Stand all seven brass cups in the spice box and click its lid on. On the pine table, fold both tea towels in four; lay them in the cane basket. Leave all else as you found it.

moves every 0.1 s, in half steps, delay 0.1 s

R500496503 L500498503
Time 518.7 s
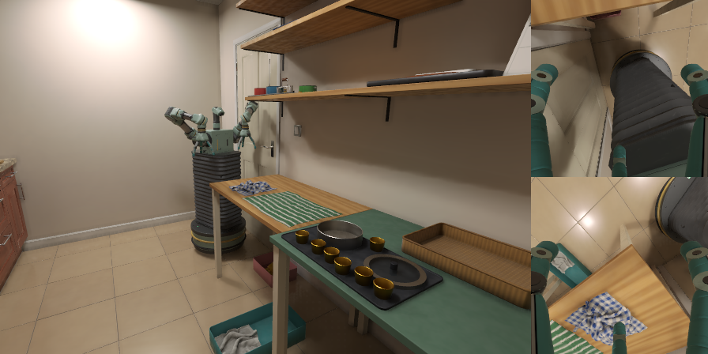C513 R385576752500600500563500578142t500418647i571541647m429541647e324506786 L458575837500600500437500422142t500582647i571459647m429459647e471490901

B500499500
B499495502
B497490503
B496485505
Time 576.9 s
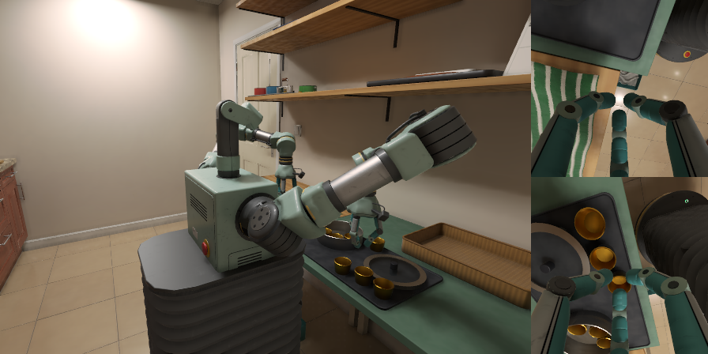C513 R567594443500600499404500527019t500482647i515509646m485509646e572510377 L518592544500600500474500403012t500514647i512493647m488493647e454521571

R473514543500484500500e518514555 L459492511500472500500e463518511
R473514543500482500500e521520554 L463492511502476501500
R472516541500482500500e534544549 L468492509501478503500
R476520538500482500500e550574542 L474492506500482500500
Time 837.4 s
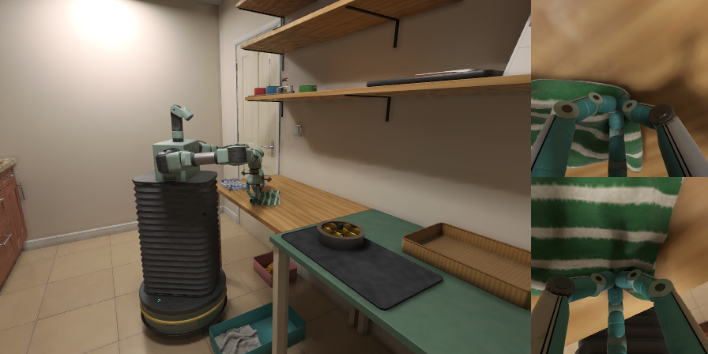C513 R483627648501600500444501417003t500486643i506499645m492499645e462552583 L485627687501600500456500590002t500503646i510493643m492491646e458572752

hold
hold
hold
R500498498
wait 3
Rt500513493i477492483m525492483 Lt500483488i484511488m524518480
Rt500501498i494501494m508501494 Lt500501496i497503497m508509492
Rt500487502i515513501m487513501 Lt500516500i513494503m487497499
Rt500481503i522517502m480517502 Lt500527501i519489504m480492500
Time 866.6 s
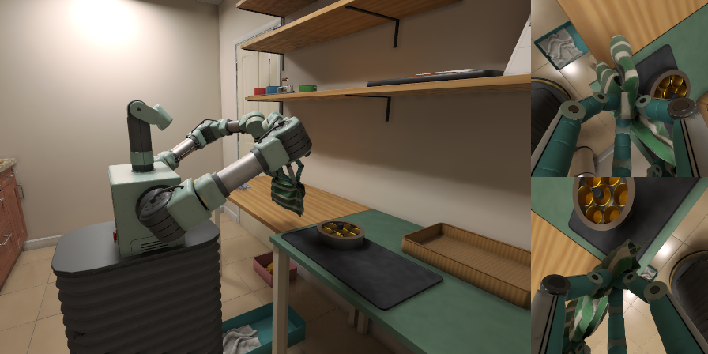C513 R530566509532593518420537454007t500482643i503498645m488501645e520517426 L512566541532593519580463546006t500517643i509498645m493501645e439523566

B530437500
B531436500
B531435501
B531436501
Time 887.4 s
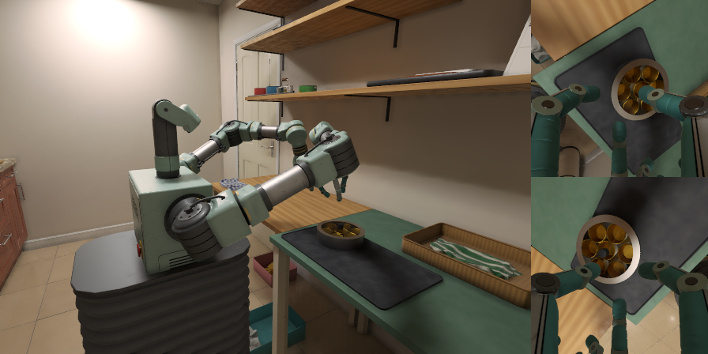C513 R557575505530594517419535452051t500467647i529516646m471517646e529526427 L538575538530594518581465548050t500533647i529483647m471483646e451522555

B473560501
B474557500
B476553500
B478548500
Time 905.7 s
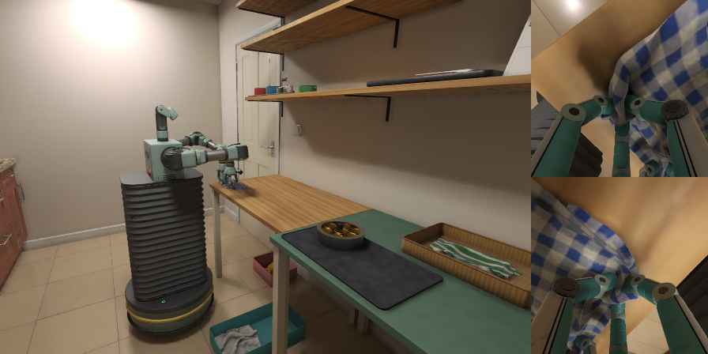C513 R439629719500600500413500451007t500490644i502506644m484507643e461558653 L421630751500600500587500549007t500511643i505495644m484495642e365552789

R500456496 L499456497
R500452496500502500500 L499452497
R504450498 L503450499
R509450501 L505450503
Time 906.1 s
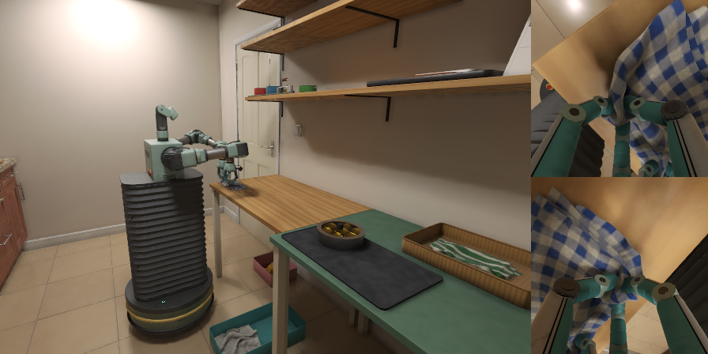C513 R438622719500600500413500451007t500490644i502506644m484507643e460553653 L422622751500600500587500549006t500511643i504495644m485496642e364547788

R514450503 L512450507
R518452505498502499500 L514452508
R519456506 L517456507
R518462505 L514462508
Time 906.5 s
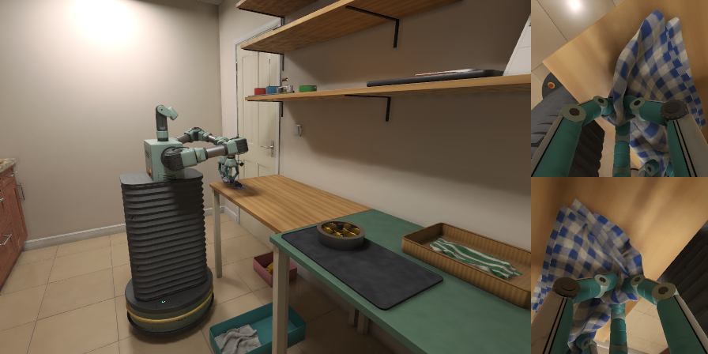C513 R441614721500600500412500452007t500490644i502506644m484507643e459548653 L424615752500600500587500549006t500511643i504495644m485496642e364543787

R515470502 L512470507
R513478501 L510476506
R507486500
hold
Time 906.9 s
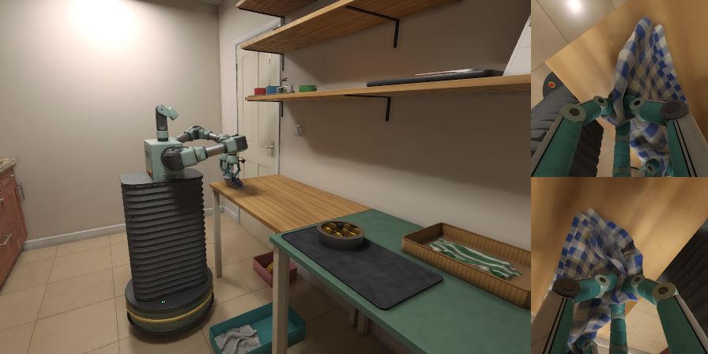C513 R444611722500600500412500452007t500490644i502506644m484507643e459545654 L426611753500600500587500549006t500511643i504494644m485496642e365541786

hold
R500496496
hold
R500494496 L498494499
R504488498501500498500 L502488501
R507480500502500497500 L505478503501500498500
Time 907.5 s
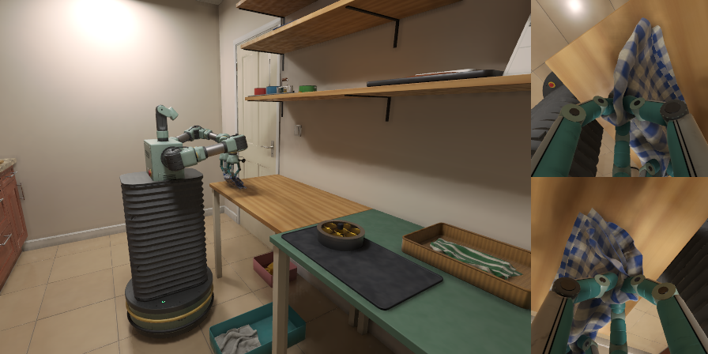C513 R444610722500600500412500452007t500490644i502506644m484507643e458545654 L427610753500600500587500549006t500511643i504494644m485496642e365540786

R513466501503500495500 L510466506503500495500
R517456503504500493500 L515454506506500494500
R523442504505500491500 L519442506507500492500
R528434504505498491500 L524432507508500491500
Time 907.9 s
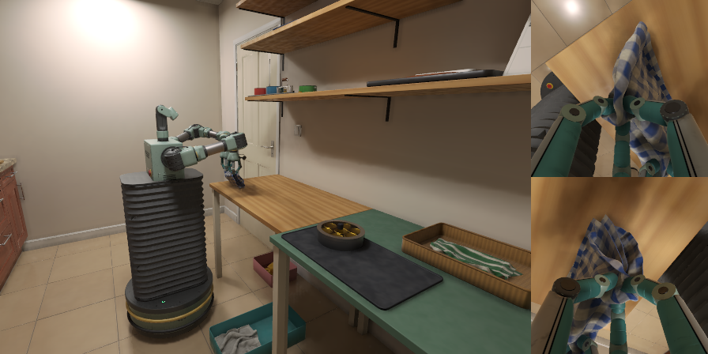C513 R446604724504600502413504452007t500490644i502506644m484507643e458540653 L429604755503600502587497549006t500511643i504494644m485496642e365537785

R530430504506498490500 L528428504507500488500
R530428501506498490500 L529426503507500488500
R529430498507500488500 L526428499507500488500
R528432495507500488500 L525430496507500488500
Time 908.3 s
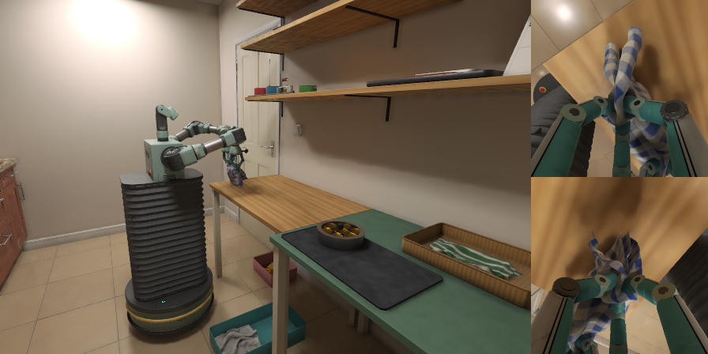C513 R452592725510599506414511451007t500489644i502506644m484507643e456533652 L434592756510599506587489549006t500511643i504494644m485496642e365530782

R528432491508500486500 L527432490508500486500
R530434485508500486500 L530434485508500486500
R532436477509500484500 L531434478509500484500
R535438472509500484500 L534436473511500485500
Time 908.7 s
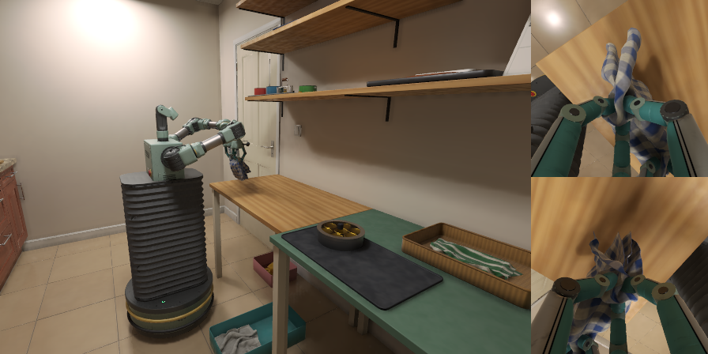C513 R457581724518598510415521451007t500489644i502506644m484507643e455526647 L440581754518598510585480548006t500511643i504494644m485496642e366524779

R536438465509500484500 L538440466511500485500
R539442460508500486500 L538442462509500484500
R538446457508500486500 L536448461508500486500
R535454460507500488500 L532452461507500488500
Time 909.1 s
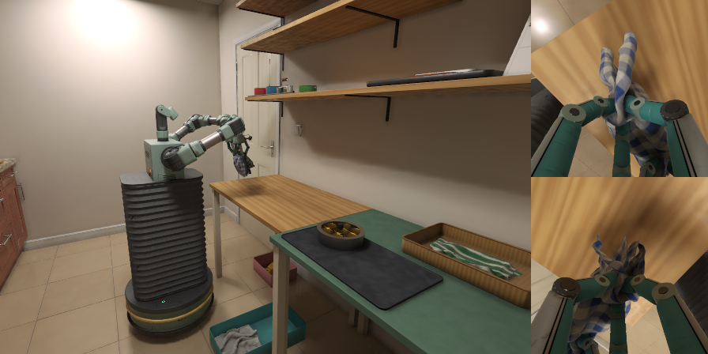C513 R464571718526595516417530453007t500489644i502506644m484507643e455520639 L447571748526595515583470547006t500511643i504494644m485496642e370519773

R528460463506500490500 L527460465506500490500
R523468467505502491500 L522468469505500491500
R517476475 L517476478504500493500
R513482482501500494500 L512482484503500495500
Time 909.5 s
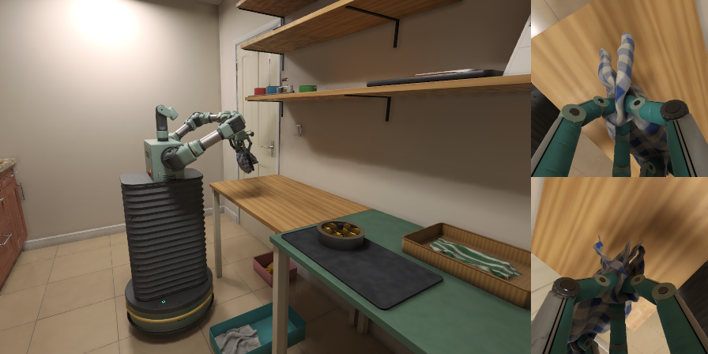C513 R469566712531593519419536454007t500489644i502506644m484507643e456517632 L451566743531593518582464545006t500511643i504494644m485496642e373516769

R507488488 L506488490
hold
hold
hold
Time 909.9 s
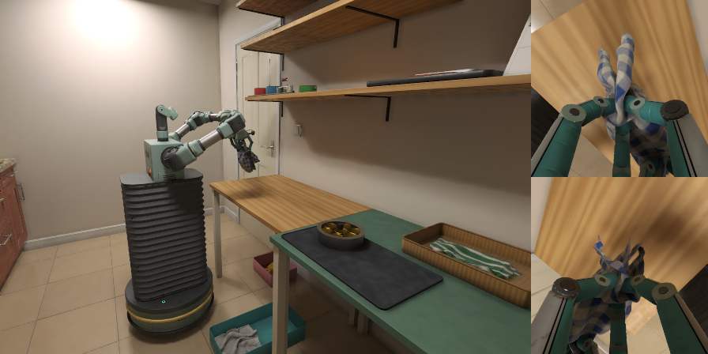C513 R470564711533593519420538454007t500489644i502506644m484507643e456517630 L453564741532593519581463545006t500511643i504494644m485496642e374515767

hold
hold
hold
hold
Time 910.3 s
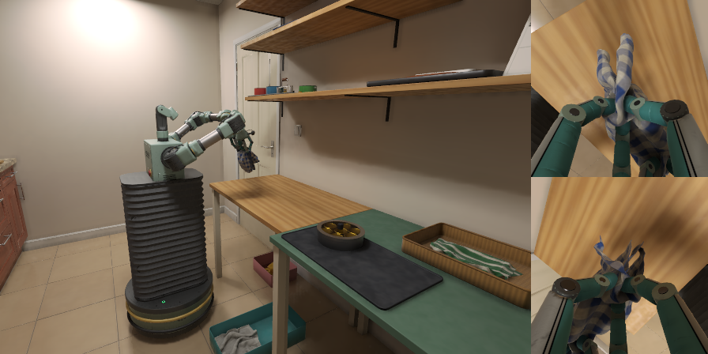C513 R470565711533593519420538454007t500489644i502506644m484507643e456517630 L453564741532593519581463545006t500511643i504494644m485496642e374515767

hold
hold
hold
B496497500
B487491500
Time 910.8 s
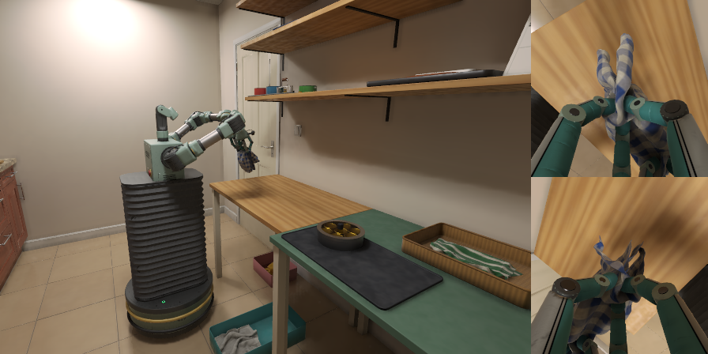C513 R470565711533593519420538454007t500489644i502506644m484507643e455517629 L453565741532593518581463545006t500511643i504494644m485496642e374515767

B477484500
B468478500
B461473499
B454468499
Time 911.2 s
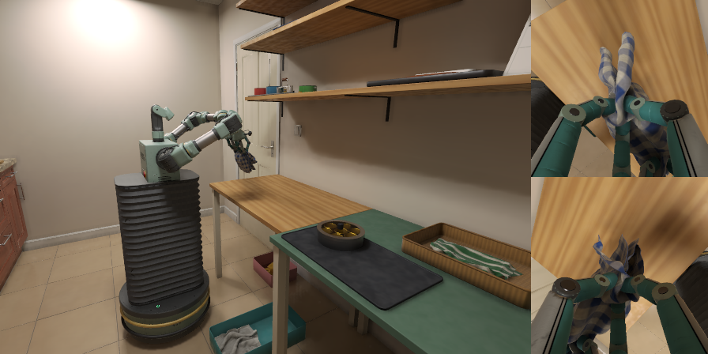C513 R463564697533593519420538454007t500489644i502506644m484507643e449516615 L446564727532593518581463545006t500511643i504494644m485496642e367514753

B449465500
B446463500
B446462499
B447462499
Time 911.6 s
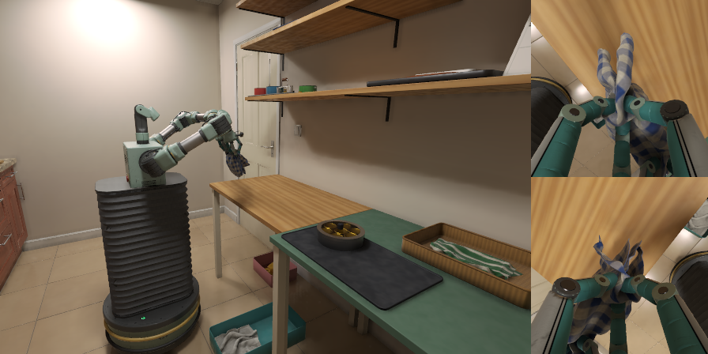C513 R451564672533593519420538454007t500489644i502506644m484507643e437517590 L434564702532593518581463545006t500511643i504494644m485496642e355515728

B449464500
B453468500
B459472499
B467477499
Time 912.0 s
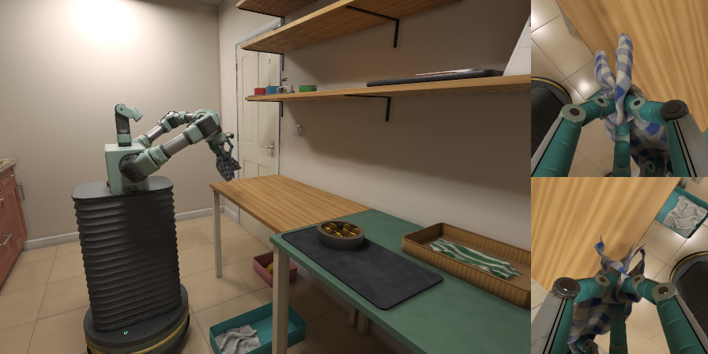C513 R441564648533592519420538454007t500489644i502506644m484507643e426517568 L423564679532593519581463545006t500511643i504494644m485496642e345515706

B475483500
B485490500
B494495500
B499495500
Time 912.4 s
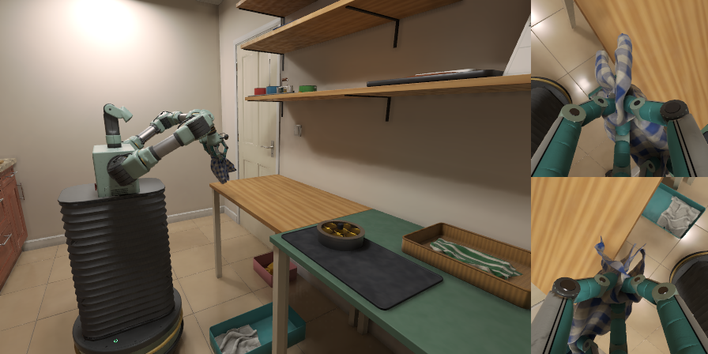C513 R437564640533593519420538454007t500489644i502506644m484507643e422517560 L419564670532593519581463545006t500511643i504494644m485496642e341515698

B501489500
B500480500
B499471500
B499463500
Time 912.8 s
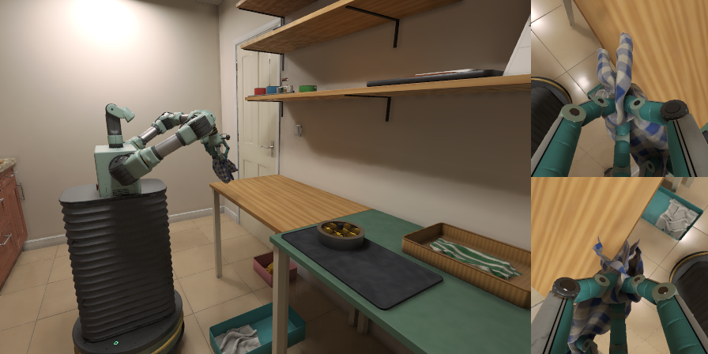C513 R441565635533593518420538454007t500489644i502506644m484507643e426517553 L423565666532593518581463545006t500511643i504494644m485496642e345515691

B499456500
B499450500
B499444501
B499440501
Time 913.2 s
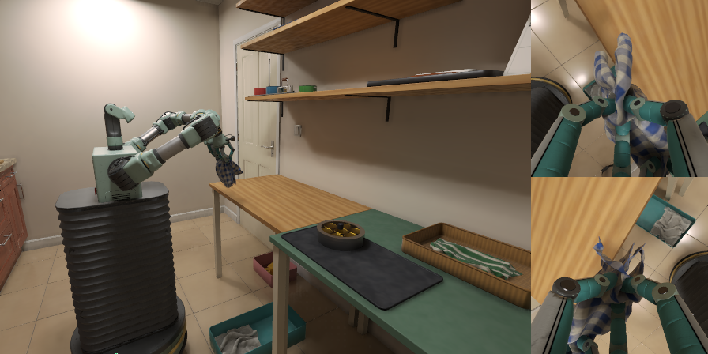C513 R451565616533593518420538454007t500489644i502506644m484507643e436517535 L433565646532593518581463545006t500511643i504494644m485496642e355515672

B499436500
B499433499
B499430500
B498429500
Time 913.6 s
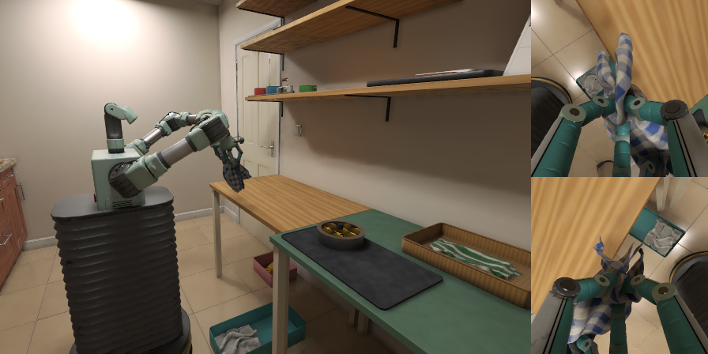C513 R464565591533593519420538454007t500489644i502506644m484507643e450517510 L447565621532593518581463545006t500511643i504494644m485496642e368515647

B498430500
B499431500
B499432500
B499435500
